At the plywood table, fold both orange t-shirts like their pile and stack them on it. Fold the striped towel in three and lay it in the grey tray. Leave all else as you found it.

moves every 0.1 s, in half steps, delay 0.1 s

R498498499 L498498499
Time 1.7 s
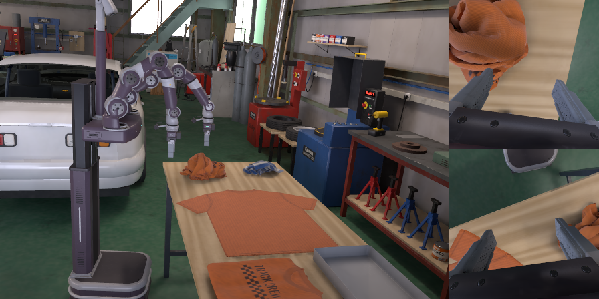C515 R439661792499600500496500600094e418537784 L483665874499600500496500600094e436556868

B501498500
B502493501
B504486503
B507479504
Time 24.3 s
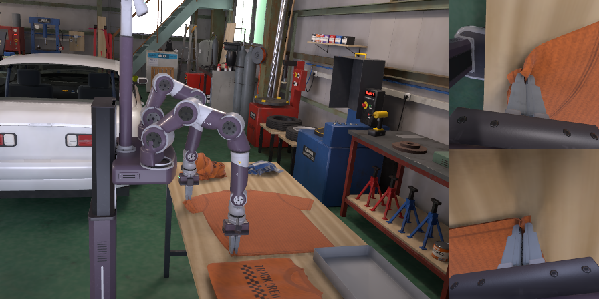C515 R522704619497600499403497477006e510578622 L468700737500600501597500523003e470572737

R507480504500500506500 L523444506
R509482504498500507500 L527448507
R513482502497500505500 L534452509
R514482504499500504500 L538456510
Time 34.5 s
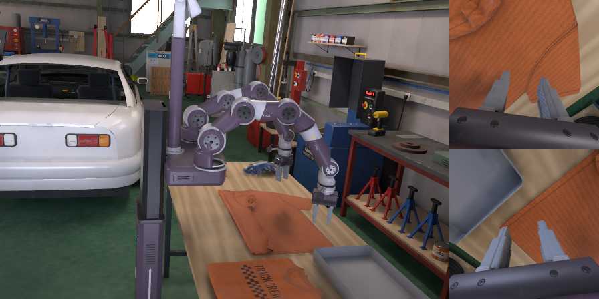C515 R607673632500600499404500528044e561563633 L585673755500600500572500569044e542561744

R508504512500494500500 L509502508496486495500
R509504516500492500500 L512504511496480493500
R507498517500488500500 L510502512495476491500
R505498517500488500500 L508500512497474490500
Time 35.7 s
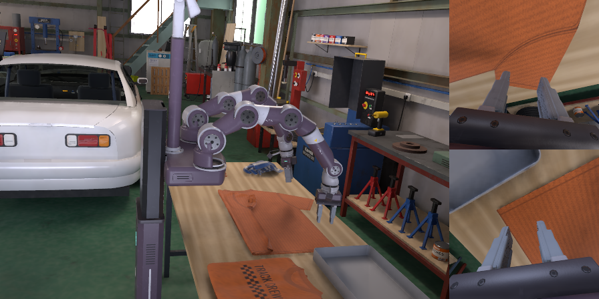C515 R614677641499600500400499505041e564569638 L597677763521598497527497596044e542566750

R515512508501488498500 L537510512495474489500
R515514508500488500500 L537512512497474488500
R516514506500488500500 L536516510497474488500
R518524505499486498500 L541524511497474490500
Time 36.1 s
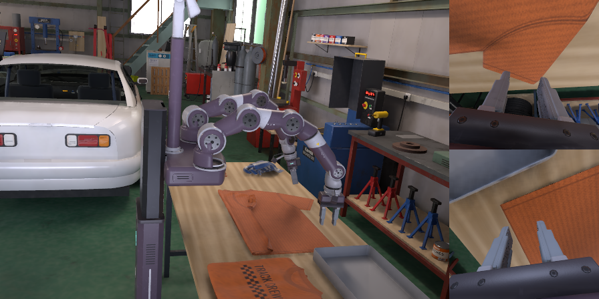C515 R617679642500600500400500497041e566574639 L605679765528596498510499600044e544572751

R518536505499484498500 L545536512500474492500
R520550505500482500500 L552550514502472491500
R522560504502482499500 L556560515502474491500
R517554501501486498500 L547554511500480494500
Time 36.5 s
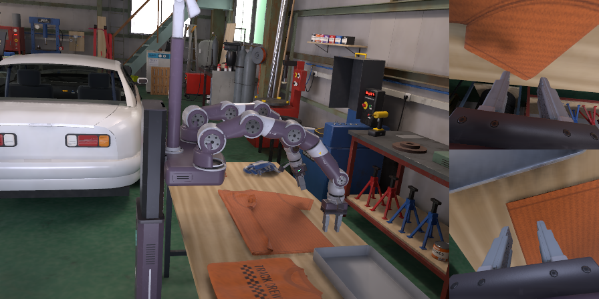C515 R623689644499600500401499483041e569585640 L617689769535594505486500599044e547585750

R513538501499490498500 L533540507501484496500
R504518501 L516518504
L501502502501498498500
R498498499 L496496501
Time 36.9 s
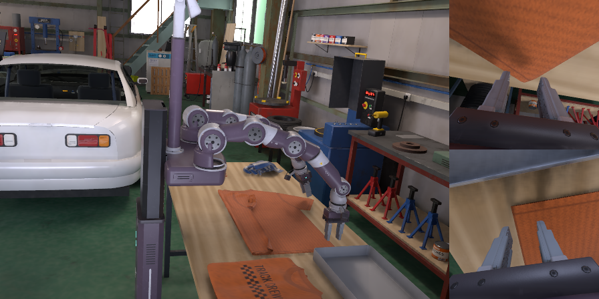C515 R625697644500600500403500477041e571596640 L624697770536593508477500597044e548602749

hold
R498500499 L498500499
R498504499 L498504501
R494508495 L498508501
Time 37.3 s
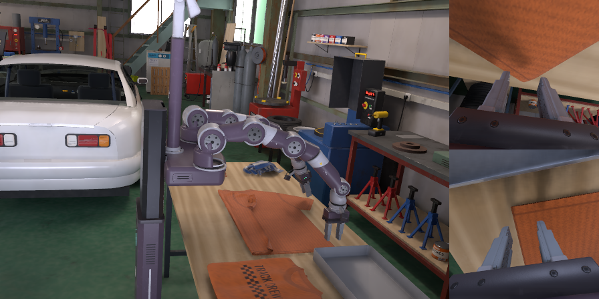C515 R625697644500600500403500477041e571596640 L624697770536593509477500597044e548602749

R492514494 L498512501
R492518494 L498516501
R491520492500498500500 L501516502
R491520492 L499516502
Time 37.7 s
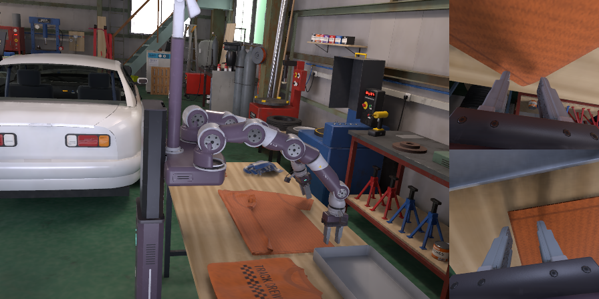C515 R624701643500600500403500477041e571598639 L624700771536593509477500597044e548607748

R492516494 L498512501
R494510495 L498508501
R495504497 L498502501499500498500
hold
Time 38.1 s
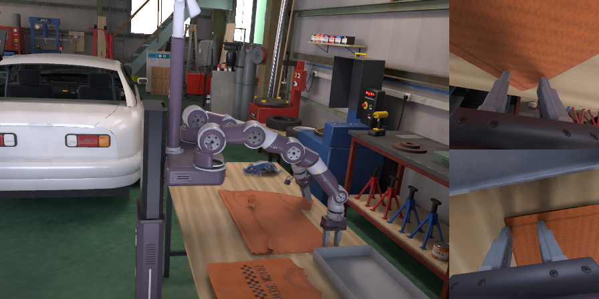C515 R623704641500600500403500476041e570601638 L625703771536593509477500597044e546613748

hold
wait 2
L495496497
L493494496
hold
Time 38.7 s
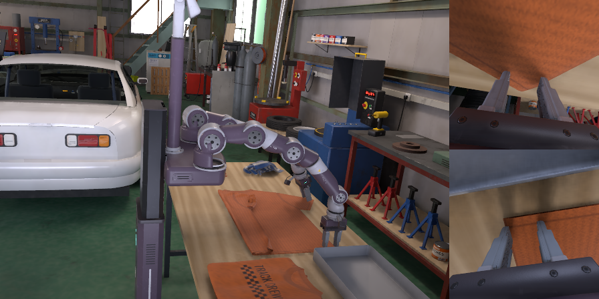C515 R623704641500600500403500476041e570601638 L624703771537593508477500597044e546613748

hold
hold
hold
R498500501 L498500501
R498504501 L498502501
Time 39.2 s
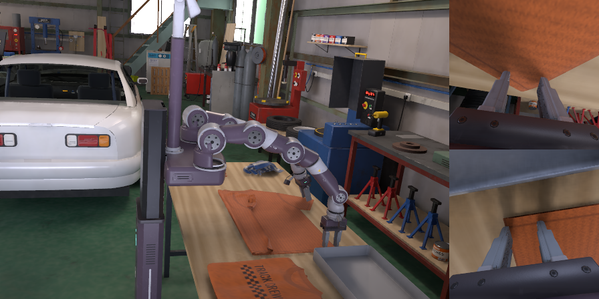C515 R623704641500600500403500476041e570601638 L624703771537593508477500597044e547611748

R498504499 L498502499
R498504499 L498502499
R498504501502500499497 L498502499
R496504501502500499505 L498502501500500500496
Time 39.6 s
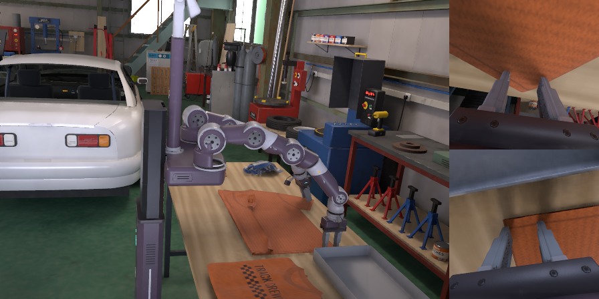C515 R623706641500600500403500476041e570603638 L625704771537593508477500597044e546615748

R496504499 L499502502
R495504497499500498496 L497504503500500500495
R493504498 L494504502
R493504498500500500496 L494504502500500500496
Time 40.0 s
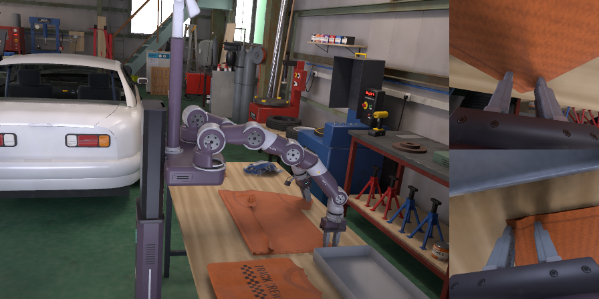C515 R623706641500600500403500476032e570603638 L625705771537593508477500597036e544621748

R493506498 L494504502
R494506500
hold
hold
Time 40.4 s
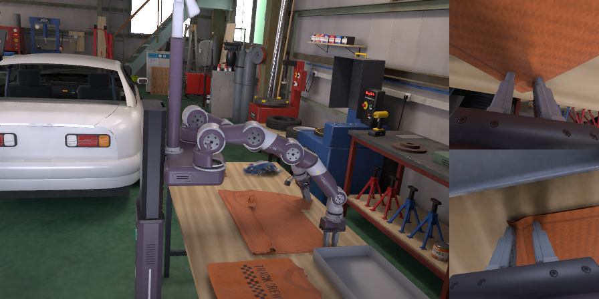C515 R623706641500600500403500476028e570602638 L625705772537593509477500597031e543623748

hold
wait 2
R491504498500500500496 L494504502500500500495
R491504498500500500492 L493504504500500500490
R493504498
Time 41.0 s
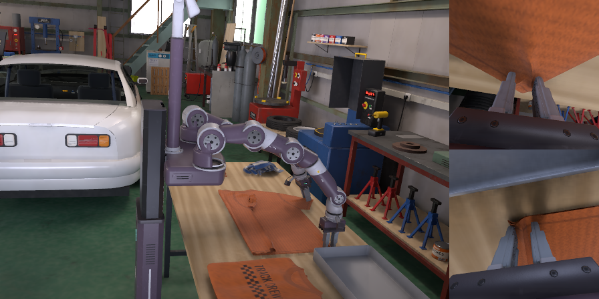C515 R622706641500600500403500476023e570602638 L625705772537593509477500597029e543623748

R493504498500500500496 L492504502500500500496e503488503
R491504498 L490504503e508484506
R494506500500500500496 L490504503500500500496e506490505
R491504498 L488504503e504494505
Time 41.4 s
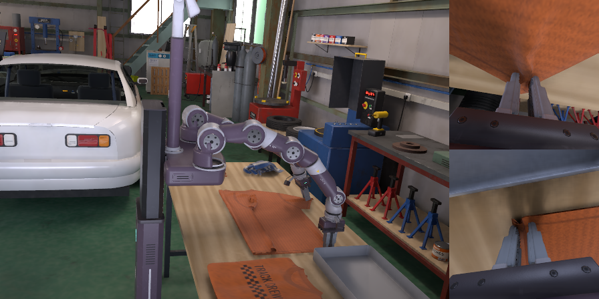C515 R621706641500600500403500476012e570601638 L625705773537592509477500597014e544621749

R491504498500500500497 L488504503501500502496e501496504
R491506498 L490504503e501498502
R491504498500500500497 L490504503500500500497
L490504503
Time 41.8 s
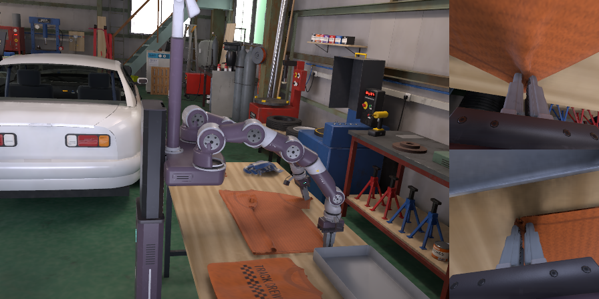C515 R620706641501600500403501476006e570600638 L624705773537592509477500597006e544618749

R491506498 L490504503
L489504505501500502495
R491504498
R491504498501500502490
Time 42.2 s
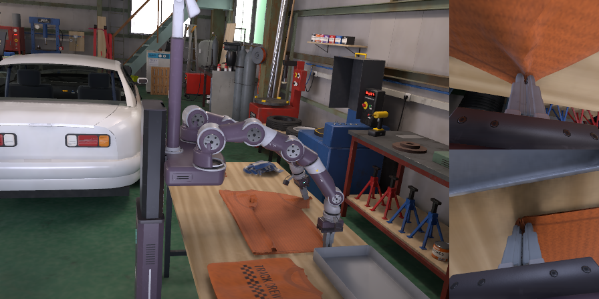C515 R620706640501600500403501476005e570599638 L623705774537592509477500597004e545616750

hold
hold
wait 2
R491502498500502500500 L481494499
R487498498 L470480496
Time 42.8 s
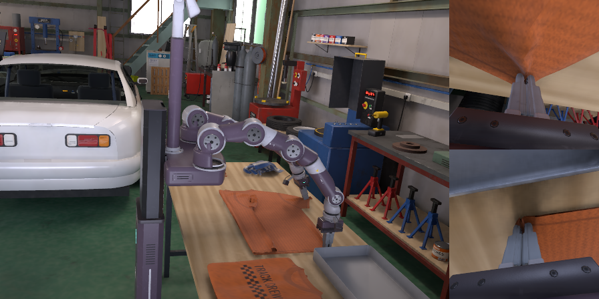C515 R620706640500600501403500476005e570599638 L623705774537592509477500597004e545616750

R484492496499502498500 L460462493
R482486495 L453450489501500502500
R482484495499500498500 L451448487
R484482496499500498500 L451450489
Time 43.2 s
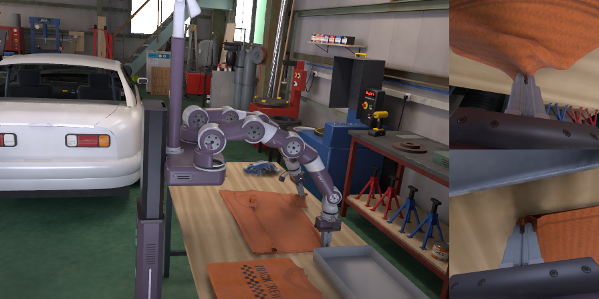C515 R617704640501600500403501477005e569595637 L616698773537592509477500597004e547595751

R484484496499500498500 L454450491
R484484496501500498500 L454450491
R484484496 L453452489
R484484496499500498500 L453452489
